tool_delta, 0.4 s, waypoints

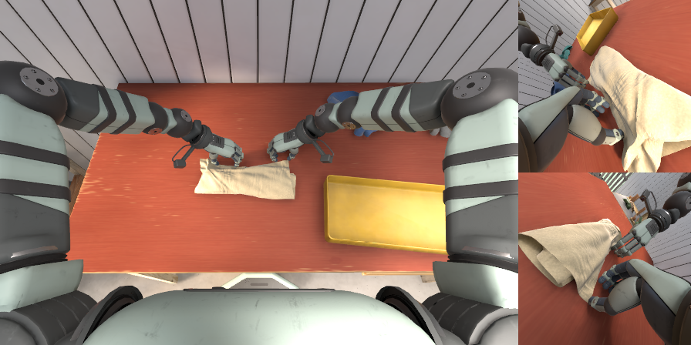R 71 642 388, 0 100 5, -100 0 0, 27, tips 13 20 105, 18 60 105, 3 58 105, -11 59 102. L -98 646 372, 0 100 3, -100 0 1, 44, tips 12 -11 105, 18 -68 106, 3 -68 105, -11 -68 102. Base. Head 0 62. Camera 1515, 0 89 47, 100 0 0

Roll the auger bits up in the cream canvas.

R509520470500499500515t500493500i500506500m500508500r500508500 L499510475500499499499t500500500i500501500r500501500 B500500500 E501499
